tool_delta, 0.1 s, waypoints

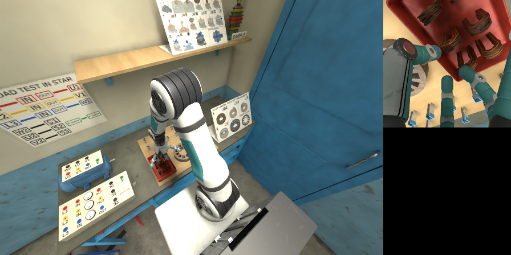R -183 768 434, 0 100 1, -58 -1 82, 35, tips 0 -26 146, 105 -34 136, 15 21 146, -15 21 146, -107 -35 135. Base. Camera 885, 0 75 67, 100 0 0

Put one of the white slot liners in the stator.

R392550494501500500501t500499500i508498493m500500500r499501500l494498494 B500500500
